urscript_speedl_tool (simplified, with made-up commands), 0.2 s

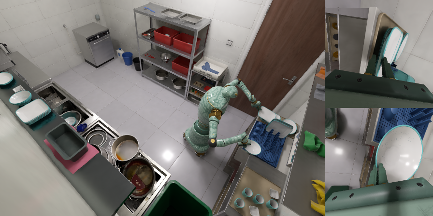R 867 1513 753, 40 92 -1, 91 -40 -13, 2. L 1323 1630 1353, 64 61 -47, 49 -79 -36, 18. Base. Camera 2499, 1 76 65, 100 -1 0

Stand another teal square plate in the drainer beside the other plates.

right: speedl(in_tool([0.000, 0.000, 0.000, 0.00, 0.00, 0.00]), a=5)
right: rq_move(255)
left: speedl(in_tool([0.000, 0.004, 0.012, 0.00, 0.00, 0.00]), a=5)
left: rq_move(214)
set_base([0.000, 0.000, 0.00])
